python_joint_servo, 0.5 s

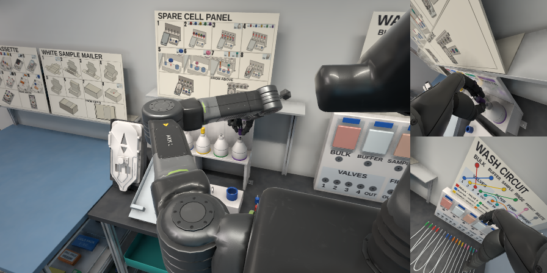R joints 109 45 -58 98 -100 110 -132, 449 -228 1345, 0 0 -100, 100 0 0, 96, tips 15 -12 123, 21 106 124, 4 106 125, -13 107 122, -28 104 102. L joints 93 38 -92 88 45 -95 102, 599 276 1078, 16 9 -98, -60 -79 -17, 9, tips 15 -34 124, 24 -57 125, 6 -58 125, -10 -43 56, -22 -42 51. Torso joints 366. Base. Camera -209 125 1567, 80 28 -53, 32 -95 -2
right.servo_j([1.907, 0.782, -1.016, 1.711, -1.752, 1.923, -2.304])
right.gripper.move(0.096)
right.move_thumb(0.015, -0.012, 0.123)
right.move_index(0.021, 0.106, 0.124)
right.move_middle(0.004, 0.106, 0.125)
right.move_ring(-0.013, 0.107, 0.122)
right.move_little(-0.028, 0.104, 0.102)
left.servo_j([1.615, 0.655, -1.614, 1.535, 0.792, -1.664, 1.789])
left.gripper.move(0.009)
left.move_thumb(0.015, -0.034, 0.124)
left.move_index(0.024, -0.057, 0.125)
left.move_middle(0.006, -0.058, 0.125)
left.move_ring(-0.010, -0.043, 0.056)
left.move_little(-0.022, -0.042, 0.051)
torso.move(0.366)
base.move(0.000, 0.000, 0.000)

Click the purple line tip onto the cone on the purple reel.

left.servo_j([1.599, 0.624, -1.642, 1.508, 0.759, -1.677, 1.781])
left.gripper.move(0.000)
left.move_thumb(0.015, -0.040, 0.122)
left.move_index(0.023, -0.053, 0.124)
left.move_middle(0.006, -0.054, 0.123)
left.move_ring(-0.011, -0.043, 0.056)
left.move_little(-0.021, -0.041, 0.052)
